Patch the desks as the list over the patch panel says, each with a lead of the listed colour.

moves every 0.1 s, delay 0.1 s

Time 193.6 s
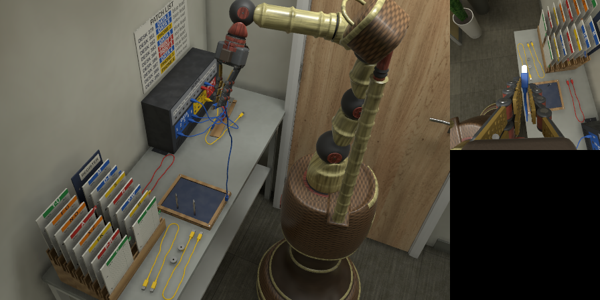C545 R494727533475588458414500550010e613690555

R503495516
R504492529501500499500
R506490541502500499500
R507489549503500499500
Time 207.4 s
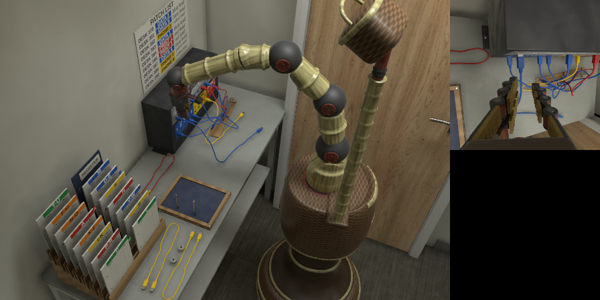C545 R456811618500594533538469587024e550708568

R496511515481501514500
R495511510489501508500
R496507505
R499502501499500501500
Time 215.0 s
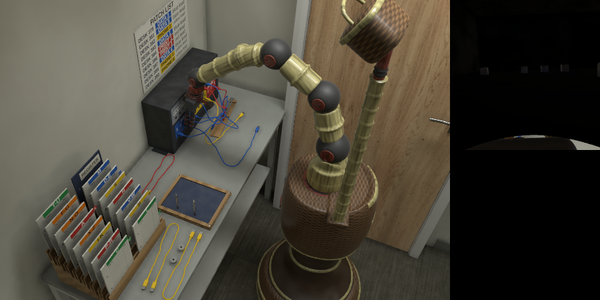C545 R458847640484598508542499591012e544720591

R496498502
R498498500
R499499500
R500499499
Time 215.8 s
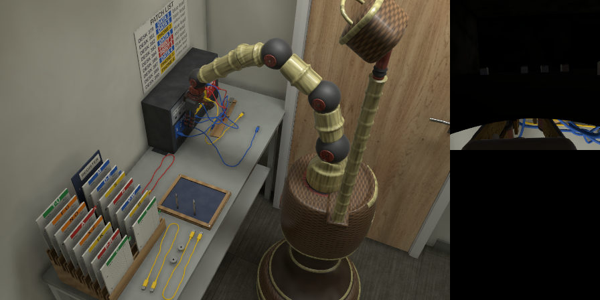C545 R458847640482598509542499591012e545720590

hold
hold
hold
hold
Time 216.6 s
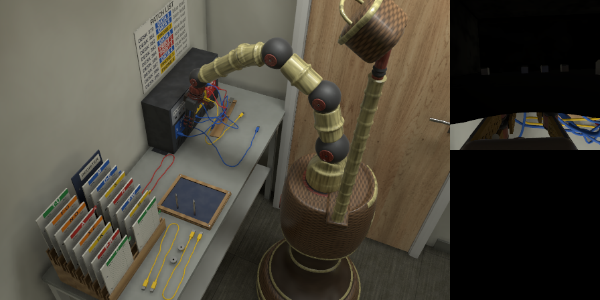C545 R458846640482598509542500591024e546719590

R512476495
R518471494500502499500
R525471498499508498500
R531474505498515497500
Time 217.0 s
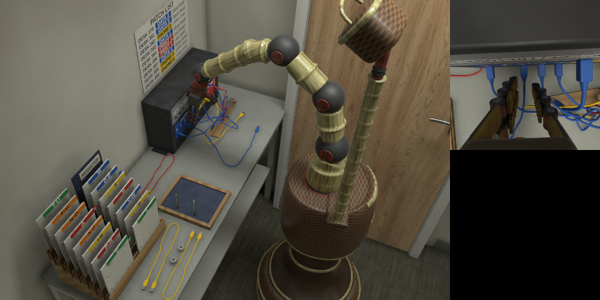C545 R463837638482598509543500590024e552713586

R537477513497522496500
R541481520495528495500
R543482525494532494500
R544483526494533494500
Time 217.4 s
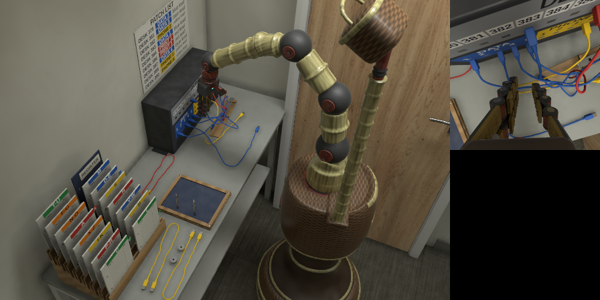C545 R478827644489599509569501573024e561708585

R541486528494533495500
R538489530493533496500
R532495535492532497500
R525503539492530498500
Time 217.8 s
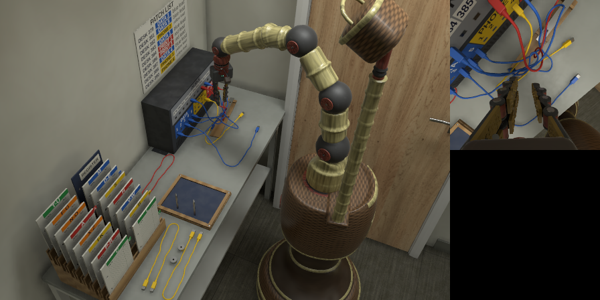C545 R495821656499600502595501532024e566707590

R518509543492528499500
R514512545491527500500
R513512543492526501500
R513510539493524502500
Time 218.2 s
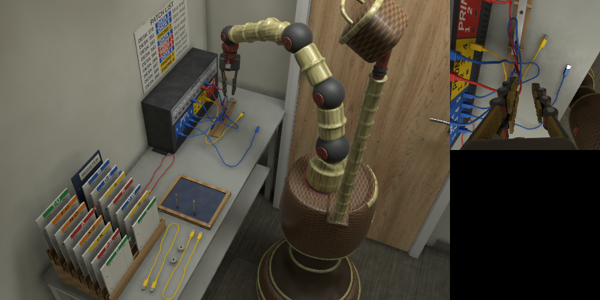C545 R503825675498599488599500488024e564714607

R511507530495519502500
R508505519497512501500
R503502509499507501500
R501500502
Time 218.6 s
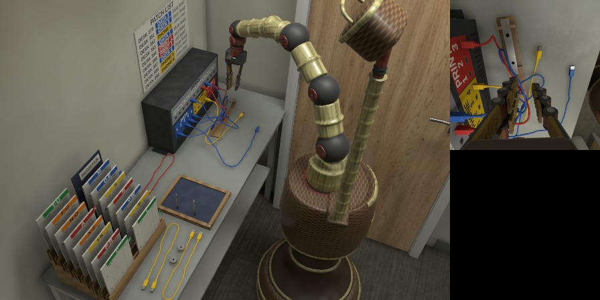C545 R507829689492598480592499460024e564722619

hold
R501498499
hold
R500500499502497500493
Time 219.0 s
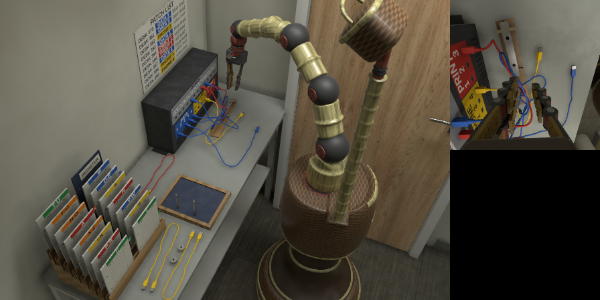C545 R507830690491598480591500458024e565722620

R498504498505493501500
R494509496510486502500
R491515495514478504500
R490519495515476506500
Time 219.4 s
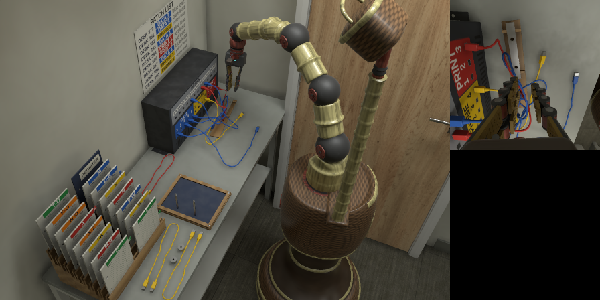C545 R506833690491599486595504469019e564721617

R492522496512481505500
R495522498507489504500
R497521499503495502500
R498518499
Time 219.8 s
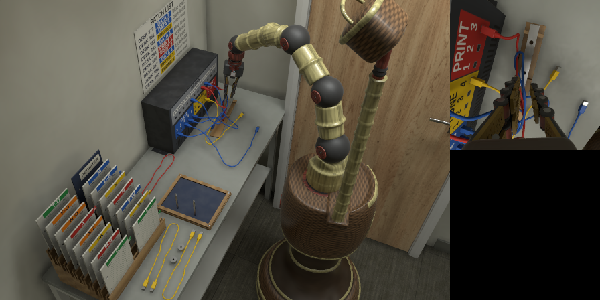C545 R502842688486599500599514497017e564720613

R498515499
R498510499
R499505498
R500501498
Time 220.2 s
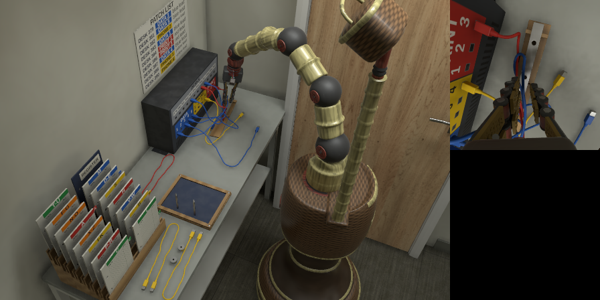C545 R501850689486599500599514499017e562723615

hold
R501499499
hold
hold
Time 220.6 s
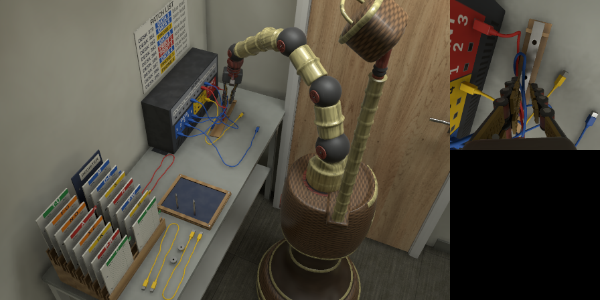C545 R501851688485599501599515499017e561724616

R501498499500500500483
hold
hold
hold
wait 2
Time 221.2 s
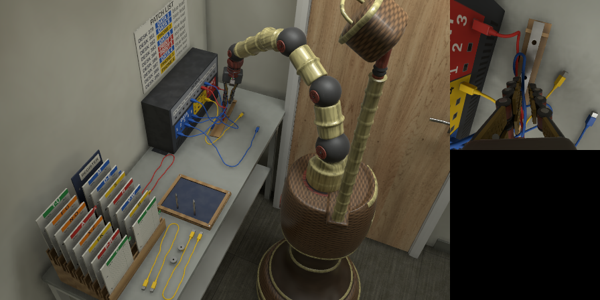C545 R501851688486599500599514499008e561724616

hold
hold
hold
hold
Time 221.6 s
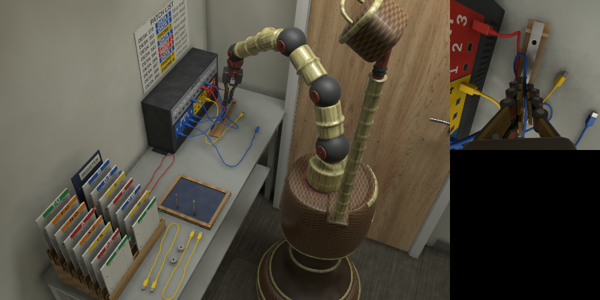C545 R501851688486599500599514499003e561724616

hold
hold
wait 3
R501497498
hold
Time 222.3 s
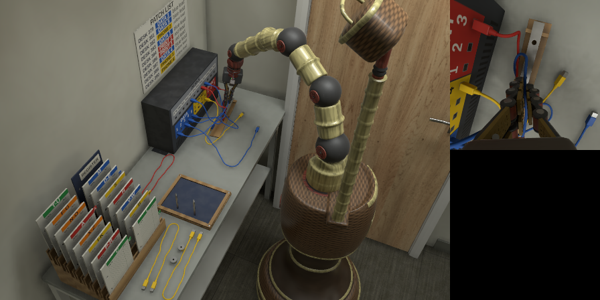C545 R501851688486599500599514499002e561724616

R501498499
hold
hold
R503498501
R505497504500499500500
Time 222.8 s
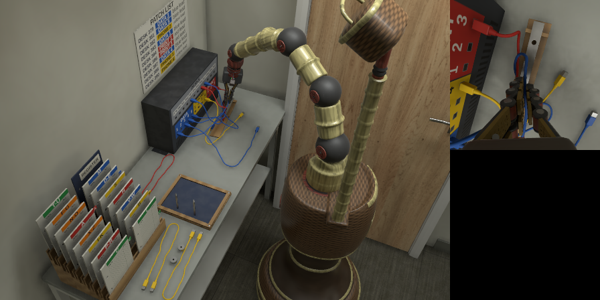C545 R501851688486599500599514499002e561724616

R508497508500498500500
R511497511500497499500
R513496514500497499500
R513495515501496499500
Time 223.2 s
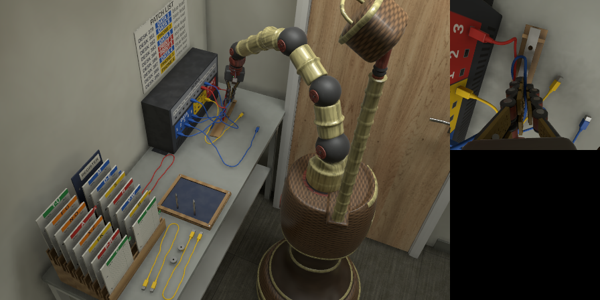C545 R504851692486599500599514502002e562725618

R513496514501494499500
R514496514501491498500
R514495514501486498500
R515494514501483498500
